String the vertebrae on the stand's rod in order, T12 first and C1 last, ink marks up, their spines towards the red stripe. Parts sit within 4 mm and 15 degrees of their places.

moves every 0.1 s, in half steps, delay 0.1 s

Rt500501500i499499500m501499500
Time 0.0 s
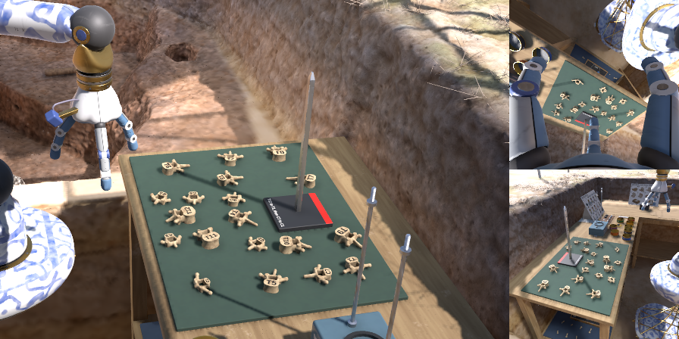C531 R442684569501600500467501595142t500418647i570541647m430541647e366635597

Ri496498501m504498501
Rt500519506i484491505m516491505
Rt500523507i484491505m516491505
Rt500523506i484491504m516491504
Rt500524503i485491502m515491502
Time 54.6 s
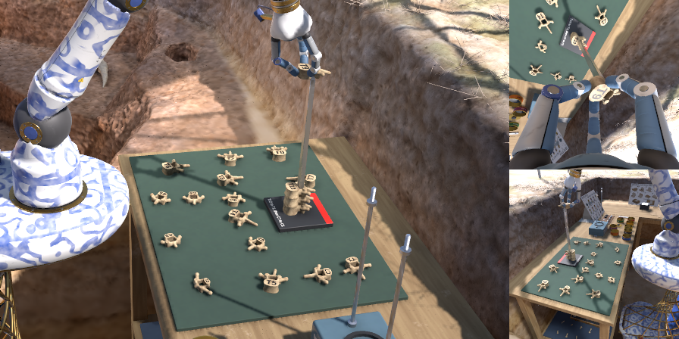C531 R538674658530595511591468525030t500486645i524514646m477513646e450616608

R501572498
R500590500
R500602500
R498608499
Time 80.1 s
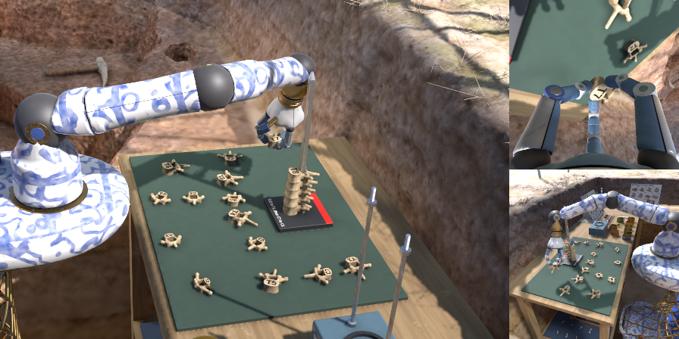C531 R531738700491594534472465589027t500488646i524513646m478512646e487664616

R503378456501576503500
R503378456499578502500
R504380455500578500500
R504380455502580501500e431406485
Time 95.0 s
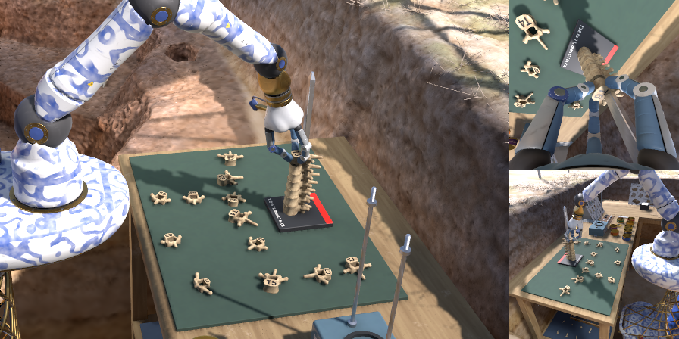C531 R537729658527596509592471526024t500492646i523515646m478512646e462625614

Rm517494493e502500501
hold
R500500500
Rt500496499i504503500m496502500
Ri504502499m497502499
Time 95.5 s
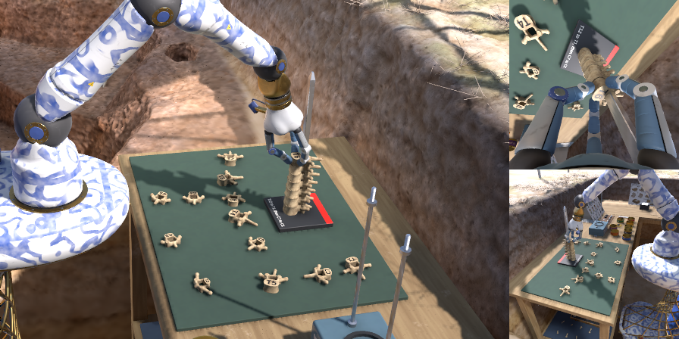C531 R537730658528596509592471526024t500492646i523515646m479513646e462625614

Rt500496499m497502499
Rt500496499i504502499m497502499
Rt500495500i506503501m495503501
Rt500494500i507503501m493504501
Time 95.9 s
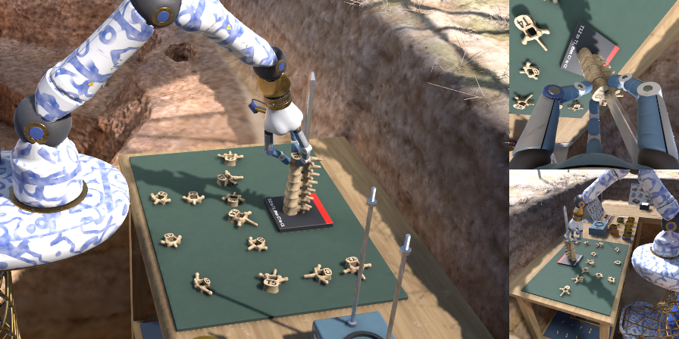C531 R537730658528596509592471526034t500487644i528517645m475515645e462625614

Rt500492501m493504501
Rt500491502i503501501m494503501
Rt500492502
hold
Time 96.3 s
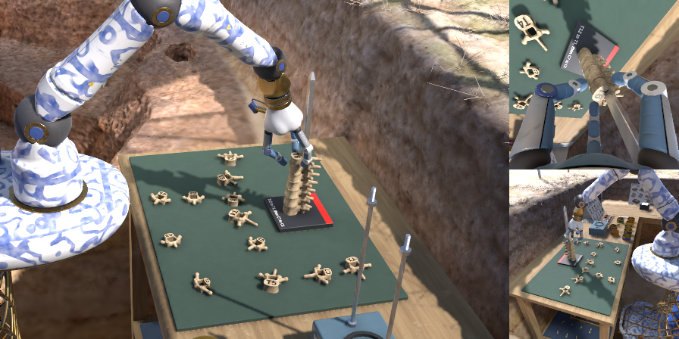C531 R537730658528596509592471526049t500479645i533519646m468519646e462625614

hold
hold
R482494495
R462488489
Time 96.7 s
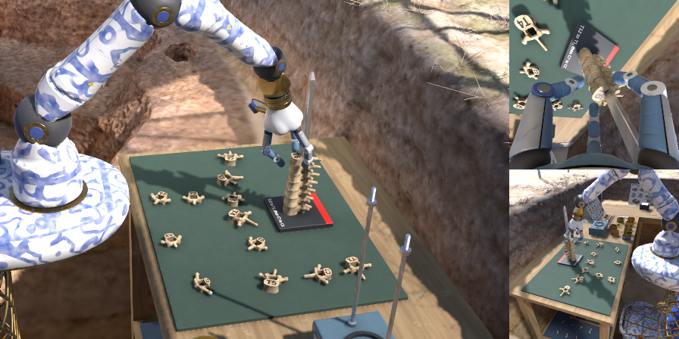C531 R536729657528596509592471526054t500474647i534520647m466519647e461624614

R445484482500498500500
R441482473500494500500
R454484454500486500500
R471490432500476500500
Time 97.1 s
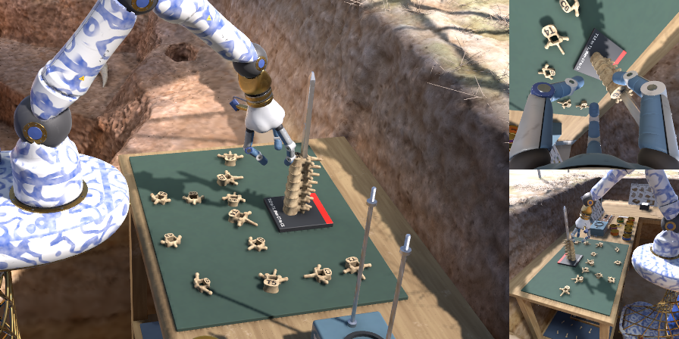C531 R524725651528595510590470531054t500474647i534520647m466519647e451617610

R488498403502462501500
R499506384502450501500
R503518384501448498500
R504528394502448497500e502540386
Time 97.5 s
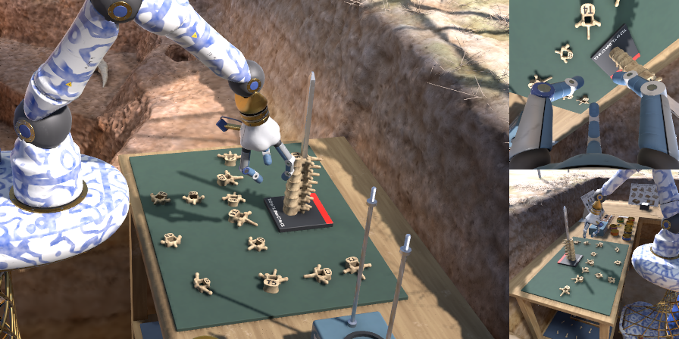C531 R523727628525595520575468558054t500474647i534520647m466519647e448618590

R506532395501448498500e502554379
R507534386501446498500e501566380
R509546386504442498500
R509560390504442498500
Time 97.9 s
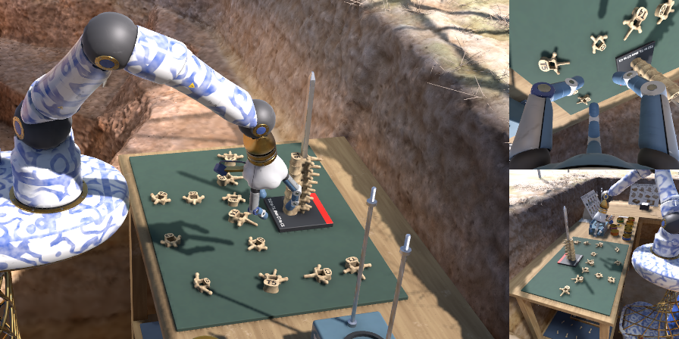C531 R525733607518594529549466580054t500474647i534520647m466519647e449627571

R510564403501452498500
R508562421500464500500
R505558446500476500500
R504552466498488499500
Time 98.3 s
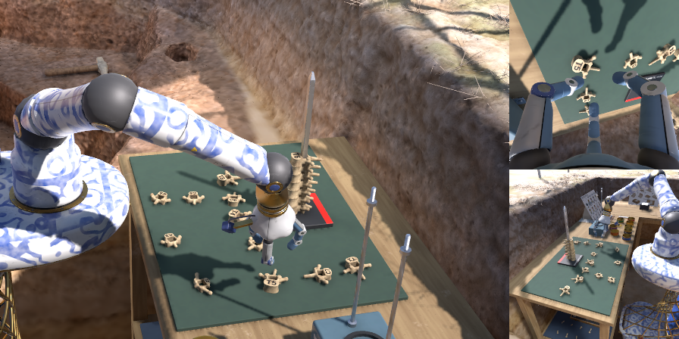C531 R526747588508593535520464591054t500474647i534520647m466519647e451647552

R501540484498496499500
R499528497
R500516500
hold
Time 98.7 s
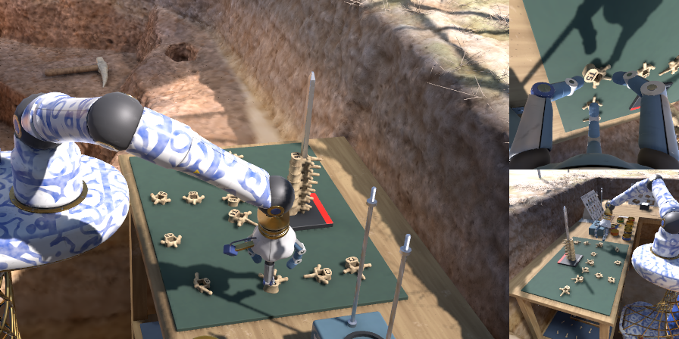C531 R526755585508593535517464592054t500474647i534520647m466519647e453654550

hold
hold
R499516502t500505500i495497500m505497500
R499532502
R500538500t500505500
